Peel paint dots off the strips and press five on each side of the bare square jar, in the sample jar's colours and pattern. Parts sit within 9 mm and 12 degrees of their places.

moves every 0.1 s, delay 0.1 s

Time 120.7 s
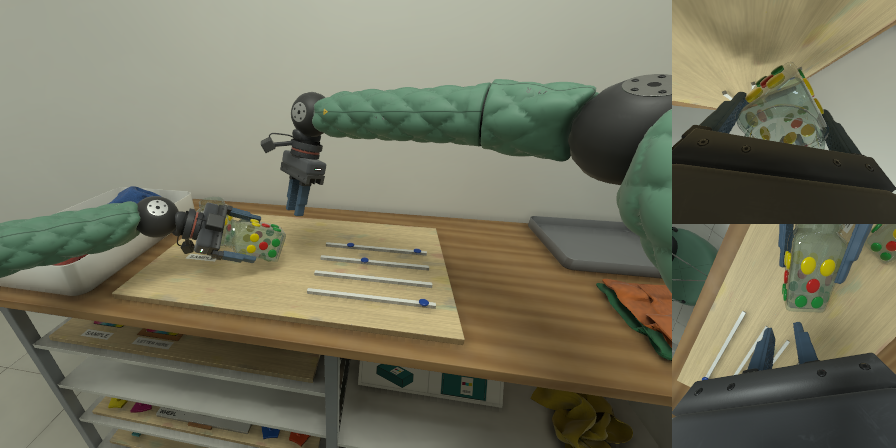C527 R474574410480597489436496576027e582514334 L448593411586543528497450587100e316561302

R551494490508471493500e527496491 L499494498470484505500
R549494490508471493500 L498492498471481505500
R544494491507471493500 L499492497472480506500
R534495493506476494500 L499491497473479506500
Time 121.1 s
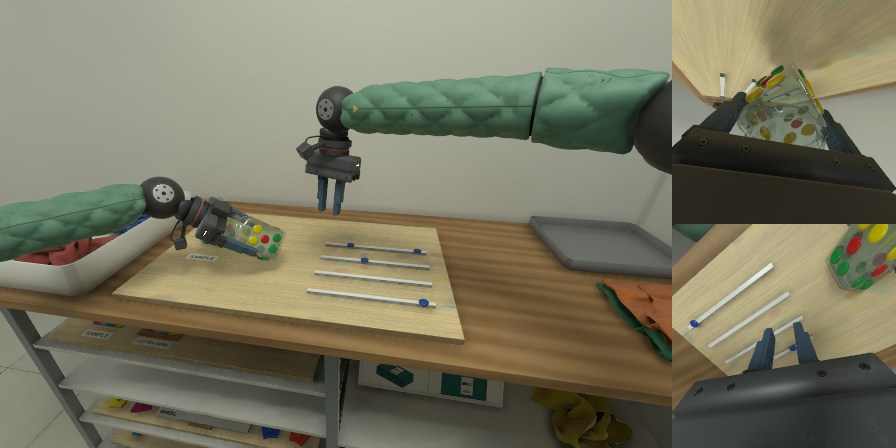C527 R494573407493600494410496544027e596511328 L447592411576560525478488597100e318559306

R523496496505482496500 L500492497474479506500
R512497497503489497500 L500492496475477506500
R505498498 L501493495476476507500
L501493495477475507500e513487521
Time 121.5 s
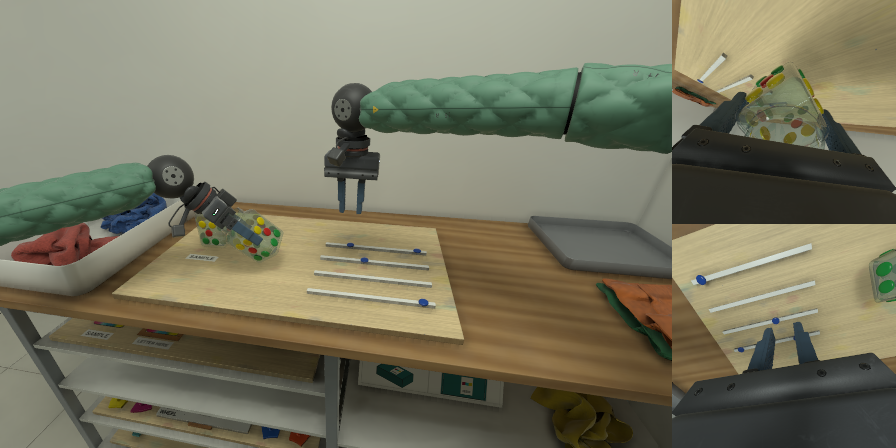C527 R504572405500600500402500518027e603510325 L446589410563575521450519584100e320556312

L503494494478474507500
L503496494480473508500
L503498493481473509500
L503499493483472509500
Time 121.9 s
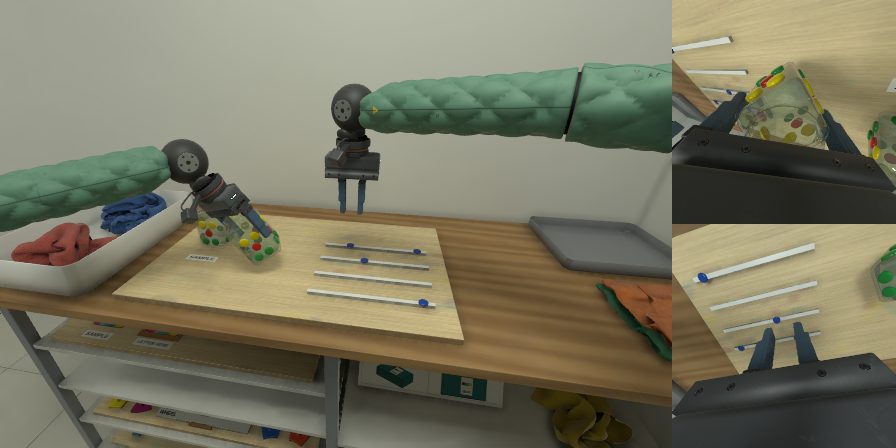C527 R505572405500600500402500518027e603510325 L447589408547587515421533552100e325551318

L503500492484471509500e516487521
L503501493486470510500e518485522
L502501494487470511500
L501504495488470511500
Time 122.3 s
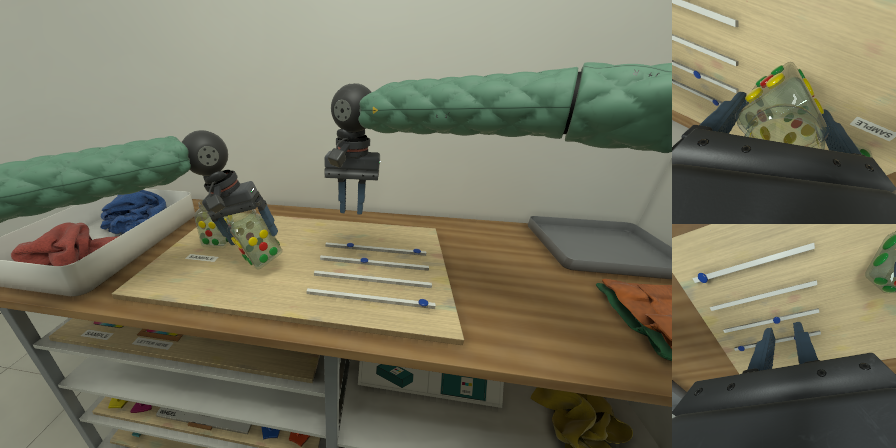C527 R504572405500600500402500518027e603510325 L448590406526596509404526502100e332544328

L500505495490469511500
L499506496492469512500
L498506496493470512500e520487520
L498508498495479509500e514493515
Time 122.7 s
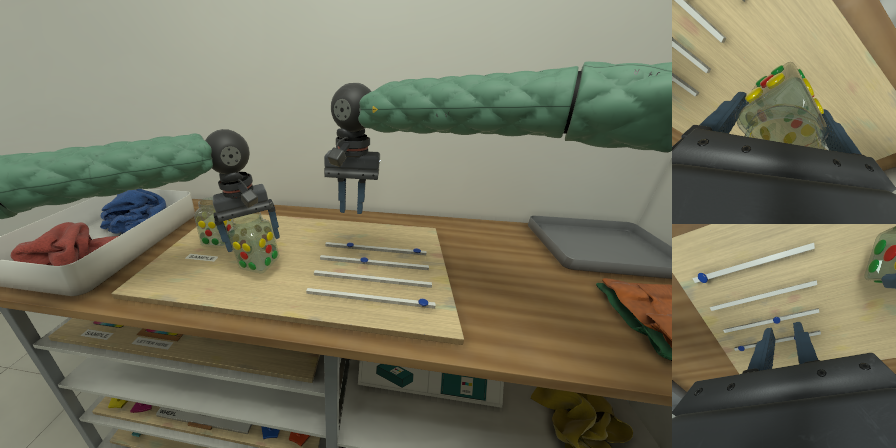C527 R504572405500600500402500518027e603510325 L447592404510599504408510462100e337542333

L499510498498488505500e511497511
L500510498500495502500e506502507
L500507498
L501503499500500500500
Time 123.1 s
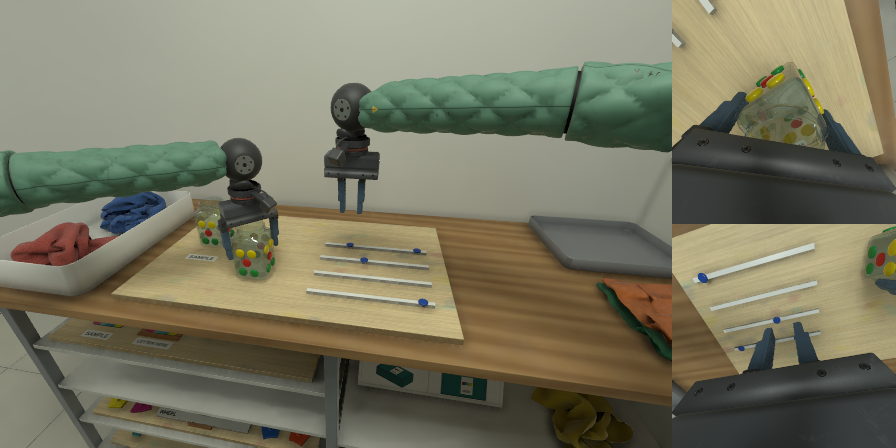C527 R504572405500600500402500518027e603510325 L446597404500600500418500443100e340540336

L501500499
hold
hold
L501498499500500500510
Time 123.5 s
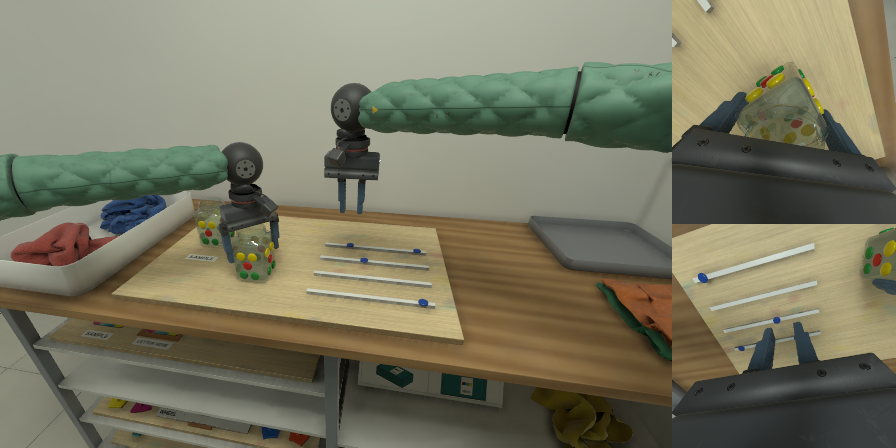C527 R504572405500600500402500518027e603510325 L446599404500600500418500443100e340540336

hold
hold
hold
L500498499
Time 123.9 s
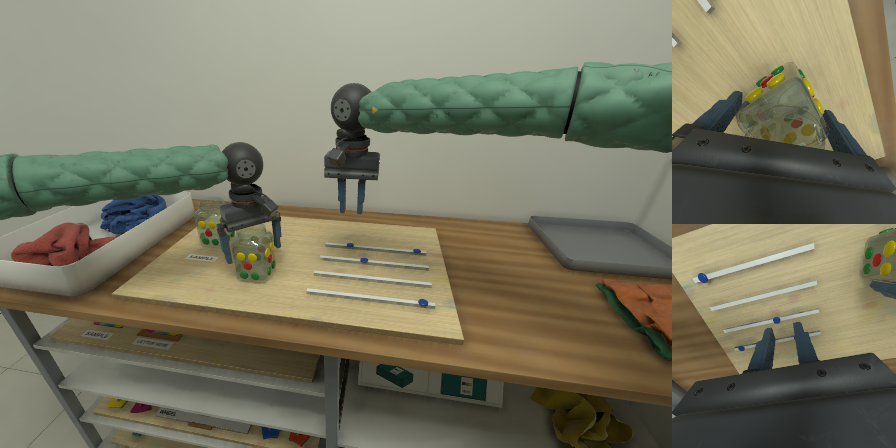C527 R504572405500600500402500518027e603510325 L447599404500600500418500443110e340540336

L500491499
L500483498
L501472498
L501464499
L501455499e506487503
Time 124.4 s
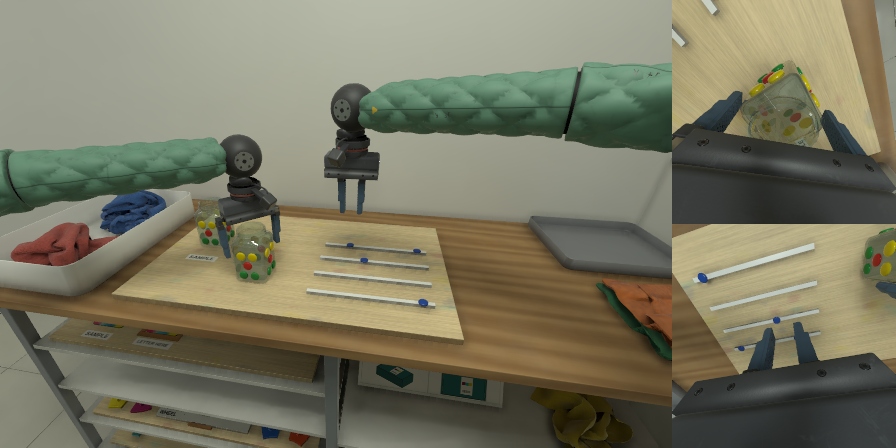C527 R504572405500600500402500518027e603510325 L446594404500600500418500443110e340539336

L501449499e507483503
L501446498e507484503
L501447499e508484504
L500458498
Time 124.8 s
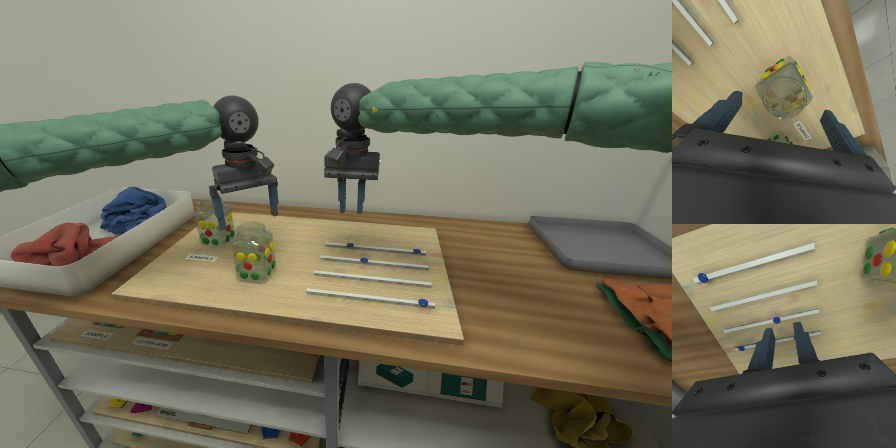C527 R504572405500600500402500518027e603510325 L447574404500600500418500443110e341533336

L501471499
L500484499
hold
hold
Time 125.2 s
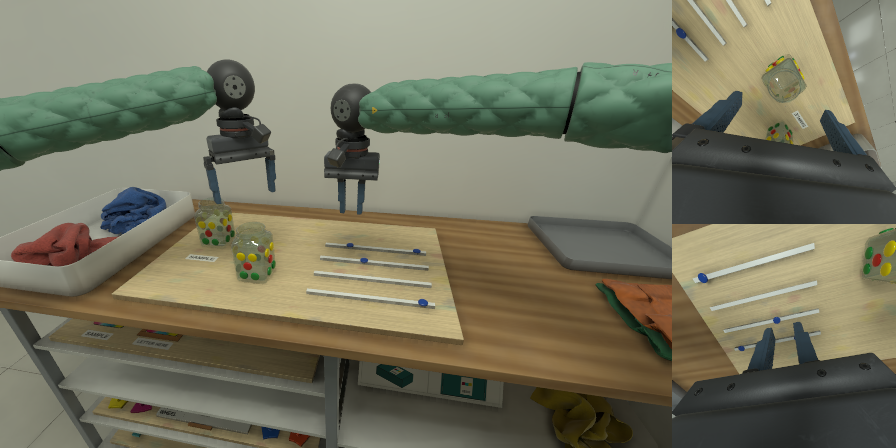C527 R504572405500600500402500518027e603510325 L446562404500600500418500443110e342529336

hold
L501498498
hold
L502498498
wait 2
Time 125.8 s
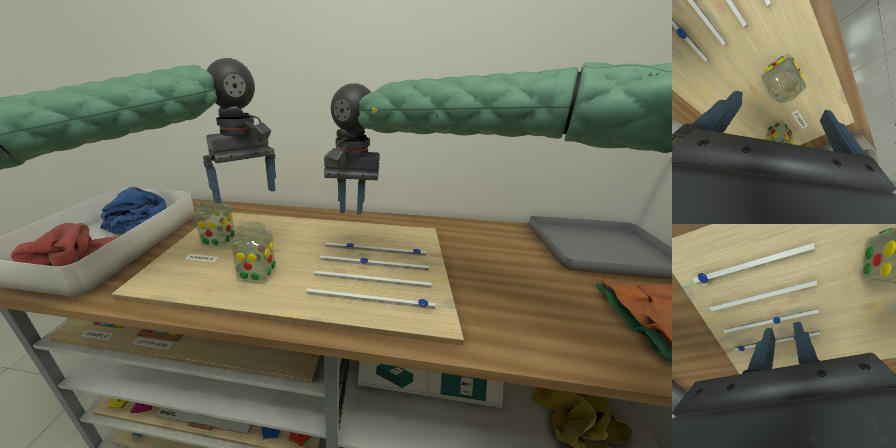C527 R504572405500600500402500518027e603510325 L447562404500600500418500443110e343529336

hold
hold
hold
hold
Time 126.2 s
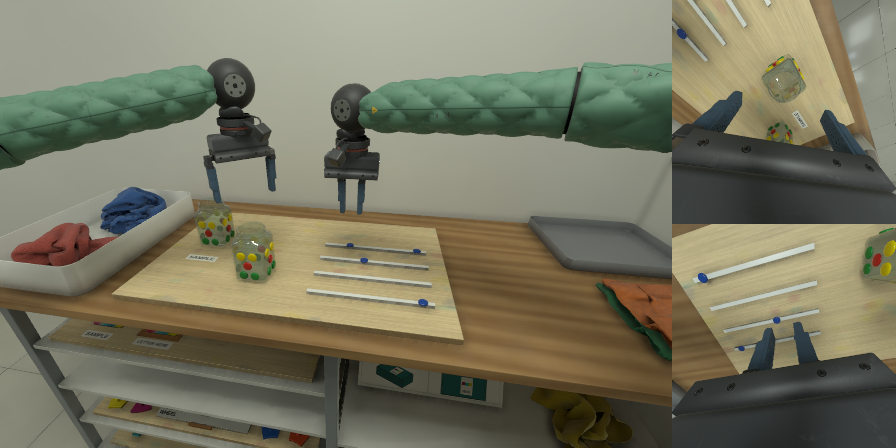C527 R504572405500600500402500518027e603510325 L447562404500600500418500443110e343529336

hold
hold
hold
hold
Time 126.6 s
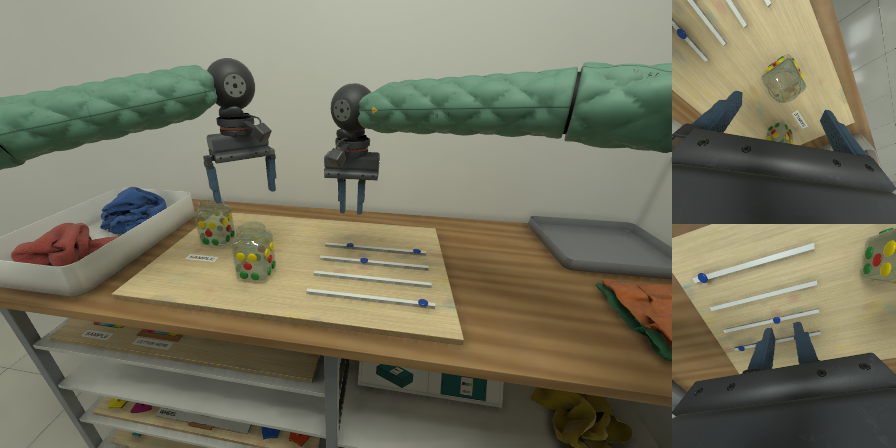C527 R504572405500600500402500518027e603510325 L447562404500600500418500443110e343529336

done
